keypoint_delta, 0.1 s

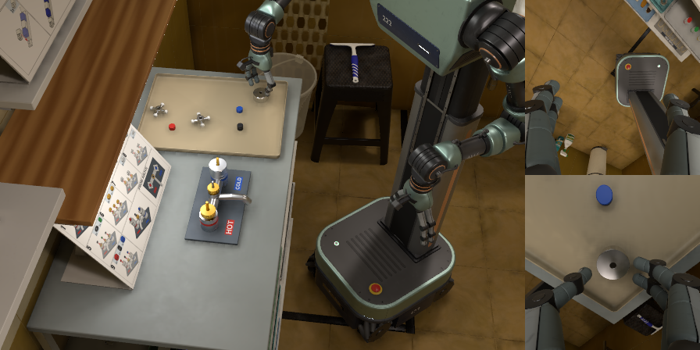R -15 1337 1516, 0 100 0, -62 0 79, 52, tips 0 -35 145, 12 34 146, -12 34 146. L 387 1347 990, 0 100 2, -48 -2 88, 126, tips 0 75 145, 12 -74 147, -12 -74 147. Base. Camera 2244, 0 76 65, 100 1 0

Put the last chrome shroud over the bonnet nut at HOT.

R500512500504500496498500503t500500500i500500500 L500500500500500500500500500 B500500500
